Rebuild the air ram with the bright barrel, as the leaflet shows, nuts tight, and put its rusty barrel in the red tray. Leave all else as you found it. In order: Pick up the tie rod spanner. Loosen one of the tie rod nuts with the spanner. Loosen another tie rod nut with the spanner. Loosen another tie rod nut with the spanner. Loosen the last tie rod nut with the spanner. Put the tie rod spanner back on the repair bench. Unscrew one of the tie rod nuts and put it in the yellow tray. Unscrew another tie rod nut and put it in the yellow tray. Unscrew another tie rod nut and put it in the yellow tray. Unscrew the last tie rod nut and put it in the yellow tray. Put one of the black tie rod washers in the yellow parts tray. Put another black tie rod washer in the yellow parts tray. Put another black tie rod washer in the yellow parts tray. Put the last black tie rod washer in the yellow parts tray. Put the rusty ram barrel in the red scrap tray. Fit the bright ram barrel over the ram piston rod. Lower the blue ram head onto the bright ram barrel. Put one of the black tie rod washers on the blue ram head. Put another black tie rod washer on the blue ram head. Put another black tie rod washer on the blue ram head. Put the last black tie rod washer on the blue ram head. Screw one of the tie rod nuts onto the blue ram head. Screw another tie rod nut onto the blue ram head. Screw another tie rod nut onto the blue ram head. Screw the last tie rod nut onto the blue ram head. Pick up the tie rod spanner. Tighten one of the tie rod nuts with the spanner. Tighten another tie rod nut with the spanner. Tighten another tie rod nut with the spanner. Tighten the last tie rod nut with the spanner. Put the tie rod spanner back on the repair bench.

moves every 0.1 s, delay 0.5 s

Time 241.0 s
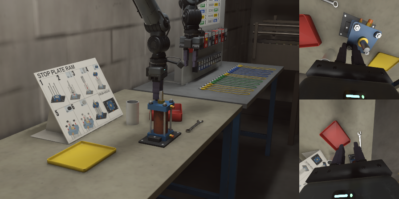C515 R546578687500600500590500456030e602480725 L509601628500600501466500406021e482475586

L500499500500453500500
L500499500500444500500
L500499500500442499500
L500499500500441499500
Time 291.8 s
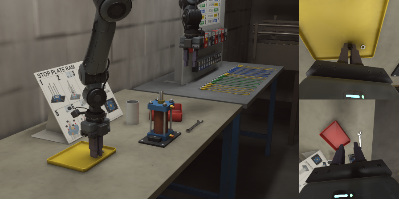C515 R546578687500600500590500456030e602480725 L456638568500600500565500576013e475504534

L500486500
L501472500
L502466502500505500500
L510467506500512499500e489479484
L520471513500525499500e491482491
L528473519500537500500e492484501
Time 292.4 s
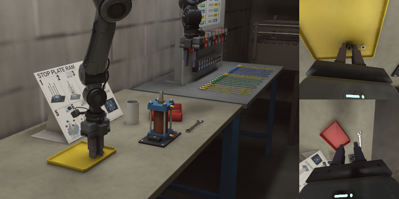C515 R546579687500600500590500456030e602480725 L456637568500600500564500576022e475504534

L534473523500545500500e493485506
L538472524500549499500e493485511
L539471524499550499500e495489513
L538471525500550500500
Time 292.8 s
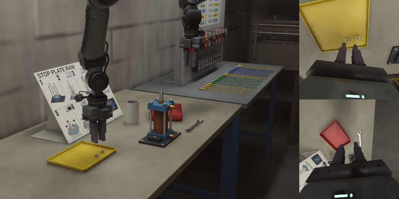C515 R546579687500600500590500456030e602480725 L459622570500600500574500567022e470494526

L538471525500550500500
L538471524499550500500e497489527
L538472525500550500500e499490528
L539474525500550499500e500485537
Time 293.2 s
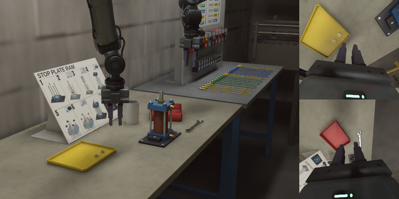C515 R546579687500600500590500456030e602480726 L474610580500600500600500503022e466487528

L539478527500550500500e504485546
L540486527499548500500e509492548
L538493523499543500500e512496544
L531499519500534499500e514499537
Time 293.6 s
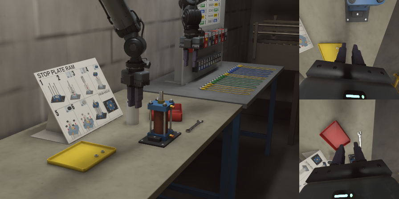C515 R546579687500600500590500456030e602480725 L491597591500600500573500432022e464481538

L520510513500522499500
L511520508500512500500
L505522502500507500500
L501518501500506500500
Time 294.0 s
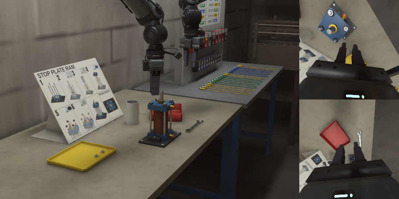C515 R546579687500600500590500456030e602480725 L508589603500600500507500400022e466476556

L499515500500512500500
L500513500500517500500e505499510
L500508499500512500500e503497508
hold
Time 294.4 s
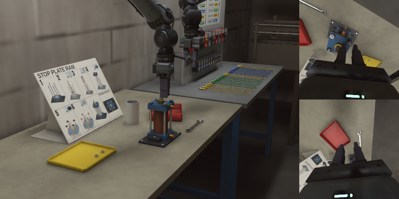C515 R546579687500600500590500456030e602480725 L516594608500600500476500403022e471478569

hold
hold
L500500501500500500487
hold
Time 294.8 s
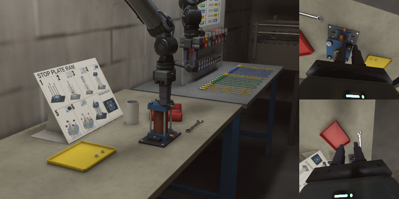C515 R546579687500600500590500456030e602480725 L516601607500600500458500409022e474481572

L500500500
hold
L500500500500496500500
L500500500500475500500
L500499500500453500496
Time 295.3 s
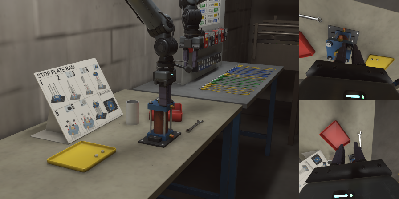C515 R546579687500600500590500456030e602480725 L516601608500600500457500410022e474480573

L501499501501443500500
L501499501501442500500
L501500501500442500500
L500500501500442500500
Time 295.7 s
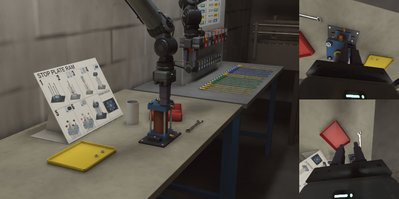C515 R546579687500600500590500456030e602480725 L516601607500600500459500409013e474481572

L500500501501442500500
L500500501501441500500
L500500501501441499500
L500500501501442500500
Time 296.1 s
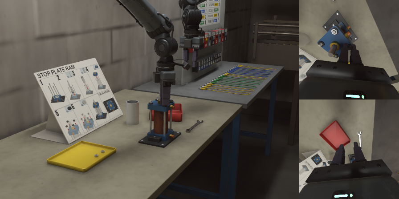C515 R546579687500600500590500456030e602480726 L516601607500600500537500407013e473489564

L500500501500442500500
L500500501500442500500
L500500501500442500500
L500500501501441500500
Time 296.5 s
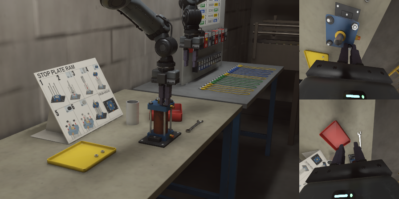C515 R546579687500600500590500456030e602480725 L516601607500600500596500471013e475498556

L500500501501441500500
L500500501500442500500e505507495
L500500501500442500500e501501499
L500500501500442500500e499499500
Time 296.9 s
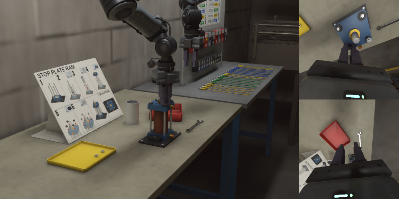C515 R546579687500600500590500456030e602480726 L516601607500600500583500556013e478506550

L500500501500441500500e499500500
L500500500500441500500e500501499
L500500500501442500500e499498499
L500500500500442500500e500499499
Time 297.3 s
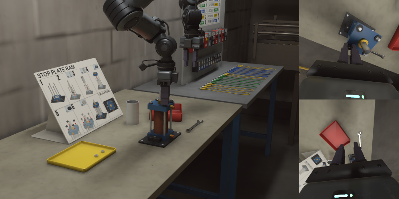C515 R546579687500600500590500456030e602480726 L516601607500600500507500600013e482511545

L500500500500441500500e501501499
L500500500500441500500e498499501
L500500500500442500500e500501499
L500499500500442500500e501501499
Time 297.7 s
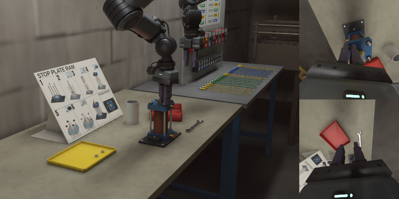C515 R546579687500600500590500456030e602480725 L516601607500600500426500568013e482512546

L500499500500442500500
L500499500500446500510e507509493
L500499500501466500508
hold
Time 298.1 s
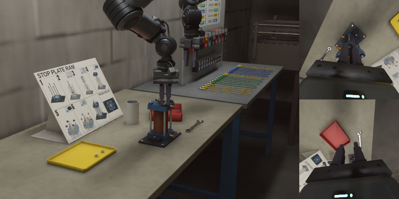C515 R546579687500600500590500456030e602480725 L516601607500600500401500484013e482511546

L500500500500498500500
hold
L501500500
hold
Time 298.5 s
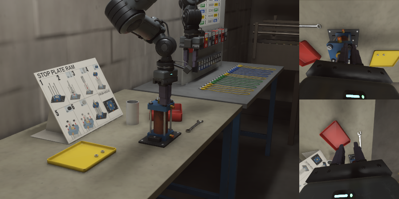C515 R546579687500600500590500456030e602480725 L516601607500600500448500414013e484514544

hold
hold
L499500500500525500500
L499500500500550500500
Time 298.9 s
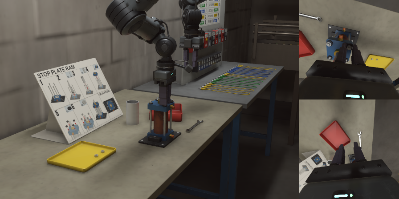C515 R546579687500600500590500456030e602480725 L516601608500600500458500409021e485514543

L499500500500558500500e487484511
L500500500500559500500
L500500501500559500500
L500500500500558500500e491483513
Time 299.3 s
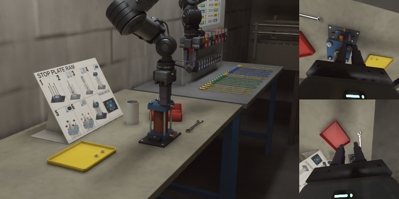C515 R546579687500600500590500456030e602480725 L516601607500600500453500412021e485514543

L500500500500558500500
L500499500500558500500
L500500499499559500500e493482515
L500500500500559500500
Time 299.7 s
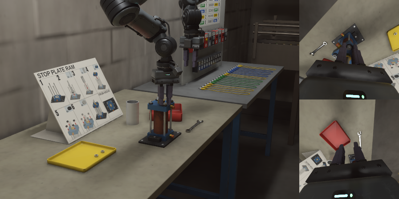C515 R546579687500600500590500456030e602480726 L516601608500600500402500481021e480508547

L500500501500558500500
L500500499500558500500e495480518
L500500500500559500500
L499499500500558500500
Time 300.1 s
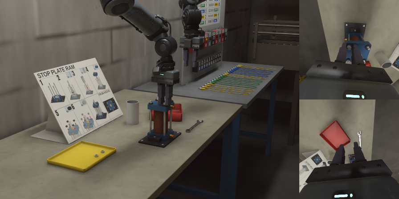C515 R546579687500600500590500456030e602480725 L516601607500600500424500565021e476501553

L500499500500558500500e500480519
L500500500500558500500
L500500501500558500500
L500500500500558500500e501491509
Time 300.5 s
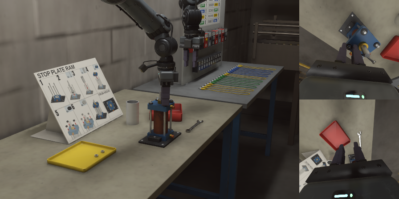C515 R546579687500600500590500456030e602480725 L516601607500600500503500600021e474493560

L500500500500559500500e499499499
L500500499500558500500e499500498
L500500500500558500500e500501499
L500500500500559500500e500501499
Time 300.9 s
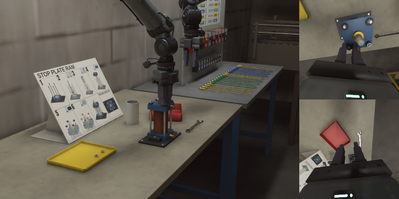C515 R546579687500600500590500456030e602480725 L516601608500600500580500560021e473484569

L500500500500559500500e500497502
L500500500500559500500e500498502
L500500500500559500500e500501499
L500500500500558500500
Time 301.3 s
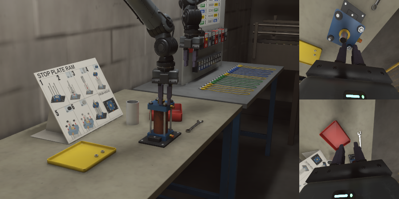C515 R546579687500600500590500456030e602480725 L516601608500600500597500475021e474481571

L500500500500558500500
L500499501500554500488
L500499500500533500500
L500500499500511500500
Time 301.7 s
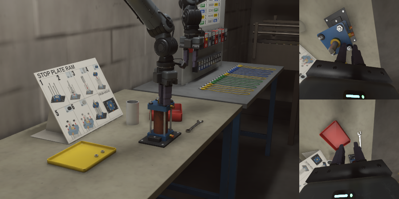C515 R546579687500600500590500456030e602480725 L516601608500600500540500408021e474481571

L500500499499502500500
hold
hold
L500500500500496500496
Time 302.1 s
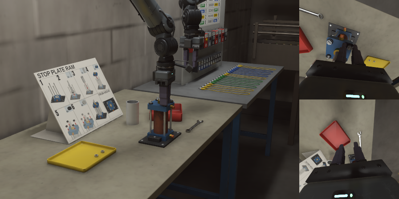C515 R546579687500600500590500456030e602480725 L516600608500600500461500408021e475475577

L500500500500475500500
L501500500500453500500e492520478
L501500501500443500500e492532467
L501500501500441500500
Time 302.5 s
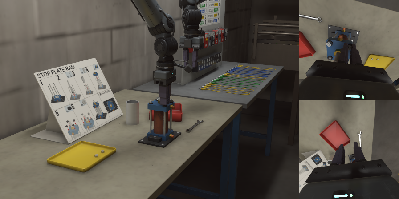C515 R546579687500600500590500456030e602480725 L516600608500600500457500410013e476474579

L501500501501441500500
L500500501501442500500
L500500501501442499500
L500500501501441500500
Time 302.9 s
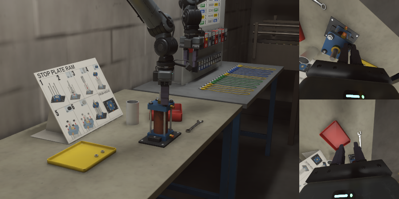C515 R546579687500600500590500456030e602480725 L516600607500600500504500400013e474479574

L500500501500441500500
L500500501500442500500
L500500501501442500500e505514488
L500500501501441500500
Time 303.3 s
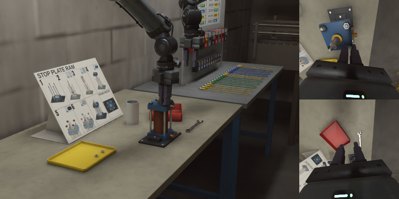C515 R546579687500600500590500456030e602480725 L516600607500600500580500440013e473490563

L500500501500441500500
L499500501500442500500
L499500501500442500500
L499500501500442500500
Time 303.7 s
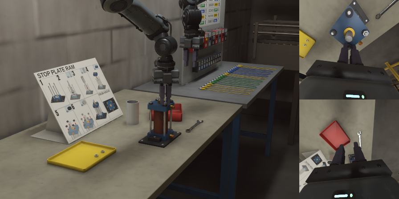C515 R546579687500600500590500456030e602480725 L516600607500600500597500526013e475499555

L499500501500442500500e508512491
L499500501500441500500e504506496
L499500500500441500500e501501499
L499500500500442500500e499499501
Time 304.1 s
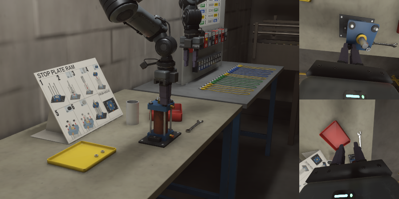C515 R546579687500600500590500456030e602480725 L516600607500600500540500592013e478506549

L499500500500442501500e500500501
L499500500500441501500e500499501
L499500500500442500500e500499501
L500500500500442500500e500501500
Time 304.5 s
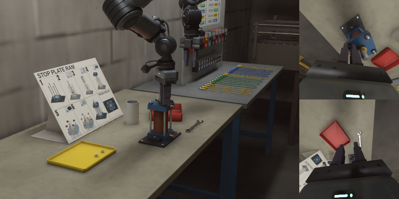C515 R546579687500600500590500456030e602480725 L516600608501600500453500588013e482511545

L500500500500441500500e499499501
L500500500500442500500
L500500500500442500500e508510493
L500500500500445499510
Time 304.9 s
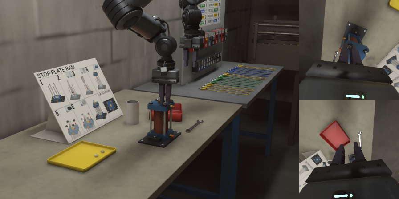C515 R546578687500600500590500456030e602480725 L516600608500600500402500518013e482511545

L500500500500466499508
hold
hold
hold
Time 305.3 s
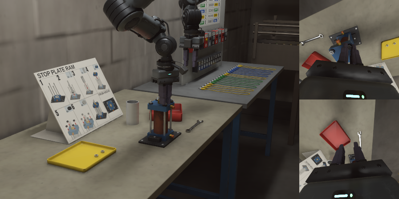C515 R546579687500600500590500456030e602480725 L516600608500600500425500434013e483512545

hold
hold
hold
L500500500500525501500
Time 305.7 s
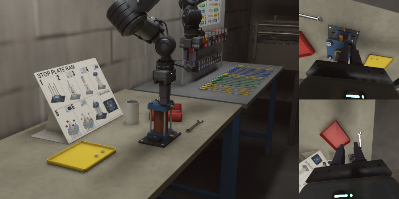C515 R546579687500600500590500456030e602480725 L516600608500600500457500410017e485515543

L501500500500549501500e487484510
L501500501500557500500e481475517
L499500500500559500500
L500500499500559500500e488481513
L501500499499558499500
L500500501500558500500
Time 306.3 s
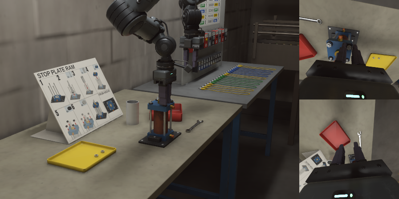C515 R546579687500600500590500456030e602480725 L516600607500600500444500417021e485514544

L499500500500558500500
L500500499500558500500
L500500500500559500500
L500500500500559500500
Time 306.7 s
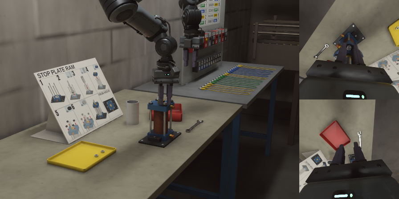C515 R546579687500600500590500456030e602480725 L516600607500600500400500492021e478505550

L501500500500558500500
L500500500500558500500e498480519
L500499501500558500500
L500499501500558500500
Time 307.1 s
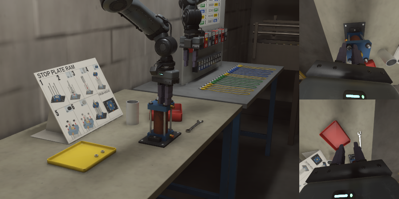C515 R546579687500600500590500456030e602480725 L516600607500600500431500573021e475498555

L500500499500558500500e502479521
L500500500500559500500e502483517
L499500501500559500500e501495506
L500500499500558500500e500502498
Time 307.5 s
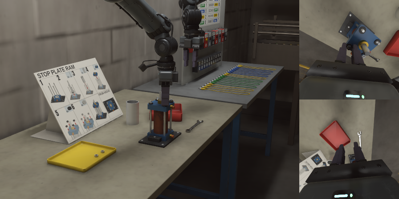C515 R546579687500600500590500456030e602480725 L516601607500600500514500599021e473490563

L500500499500558500500e500501499
L500500500500558500500e500500500
L500500500500558500500e500498502
L500500500500559500500e501499502
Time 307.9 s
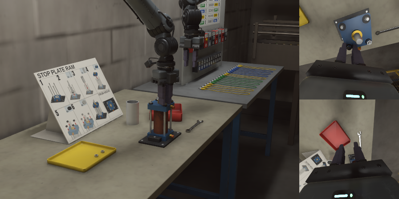C515 R546579687500600500590500456030e602480725 L516600608500600500586500550021e474481571

L500500500500559500500e500501499
L500500500500558500500e501495505
L500500500500558500500
L500499501500558500500
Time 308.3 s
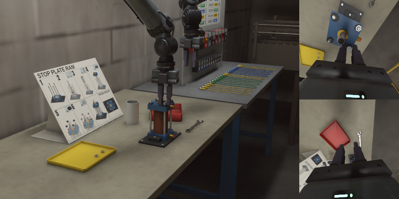C515 R546579687500600500590500456030e602480725 L516600608500600500593500464021e474481571

L501499500500555500488
L500500500500534500500
hold
hold
